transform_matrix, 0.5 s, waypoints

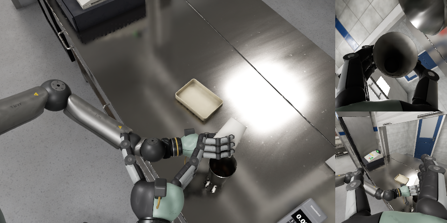R 509 -54 560, 60 79 -7, 79 -61 -3, 126, tips 0 -75 145, 23 74 147, 0 74 147, -23 74 147. L 751 -26 232, 91 -40 -6, 25 67 -70, 63, tips 0 46 145, 23 -33 146, 0 -35 147, -23 -31 147. Camera 402 -251 1069, 26 43 -86, 84 -54 -1
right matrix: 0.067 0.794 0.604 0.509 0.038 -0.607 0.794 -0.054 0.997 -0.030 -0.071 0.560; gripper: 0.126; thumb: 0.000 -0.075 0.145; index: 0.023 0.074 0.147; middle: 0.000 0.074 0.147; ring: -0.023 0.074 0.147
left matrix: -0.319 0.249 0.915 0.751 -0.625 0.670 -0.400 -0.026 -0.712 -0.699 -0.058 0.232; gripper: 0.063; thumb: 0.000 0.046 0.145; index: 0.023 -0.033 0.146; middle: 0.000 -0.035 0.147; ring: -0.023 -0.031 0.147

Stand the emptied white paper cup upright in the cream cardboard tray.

right matrix: 0.066 0.794 0.604 0.509 0.039 -0.607 0.794 -0.054 0.997 -0.029 -0.071 0.560
left matrix: -0.390 -0.109 0.914 0.779 -0.900 0.256 -0.354 0.043 -0.196 -0.960 -0.198 0.222; gripper: 0.048; thumb: 0.000 0.042 0.145; index: 0.023 -0.030 0.146; middle: 0.000 -0.032 0.146; ring: -0.023 -0.030 0.146
